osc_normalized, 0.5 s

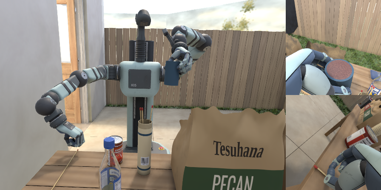R 619 -238 26, -3 0 -100, 5 100 0, 0, tips 14 34 90, 16 43 92, 6 36 60, -8 34 53. L 631 137 362, 54 -58 -61, -73 -69 0, 45, tips 13 -9 105, 18 -66 105, 3 -66 105, -11 -63 102. Camera 1269 41 408, -97 -1 -23, -2 100 2

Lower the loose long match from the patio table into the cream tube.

[0.008, 0.006, -0.055, 0.004, -0.012, 0.000, 0.74, -0.002, -0.085, 0.010, -0.006, 0.093, 0.007, -0.006, 0.000, 0.012, 0.000, 0.001, 0.012, 0.000, 0.000, 0.000, 0.000, 0.000, 0.000, 0.25, 0.000, 0.000, 0.000, 0.000, 0.000, 0.000, 0.000, 0.000, 0.000, 0.000, 0.000, 0.000]
